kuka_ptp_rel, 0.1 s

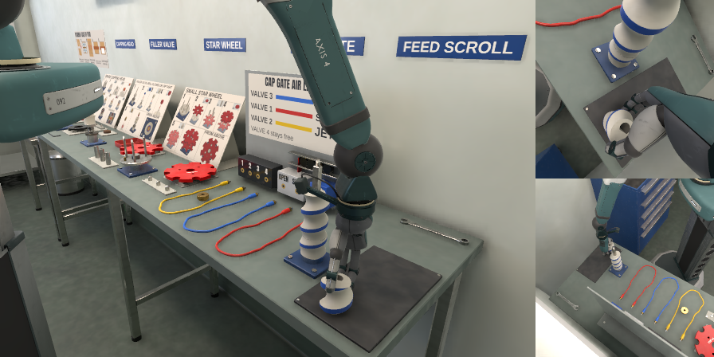R joints 2 72 83 23 -56, 561 -35 871, -31 -49 -81, 50 65 -58, 59, tips 16 10 124, 24 82 125, 6 84 125. Torso joints 857. Camera 390 -533 1268, 9 93 -36, 100 -9 1

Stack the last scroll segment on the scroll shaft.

PTP_REL {A1 0.00, A2 -0.53, A3 0.36, A4 0.17, A5 0.00}
GRIP(43.8)
